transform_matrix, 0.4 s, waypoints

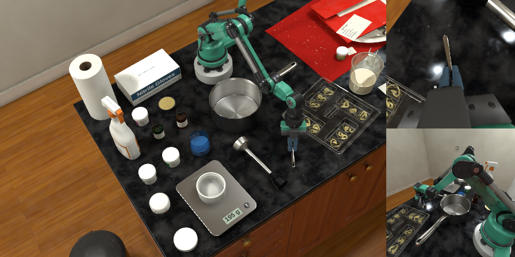R 451 14 19, 29 -20 -94, -57 -82 0, 5. Camera 1038 -574 1314, -53 23 -82, 52 85 -10
matrix: 0.769 -0.571 0.289 0.451 -0.536 -0.821 -0.196 0.014 0.349 -0.004 -0.937 0.019; gripper: 0.005

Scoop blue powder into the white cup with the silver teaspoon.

matrix: 0.762 -0.585 0.277 0.448 -0.551 -0.811 -0.197 0.013 0.340 -0.002 -0.941 0.015; gripper: 0.000
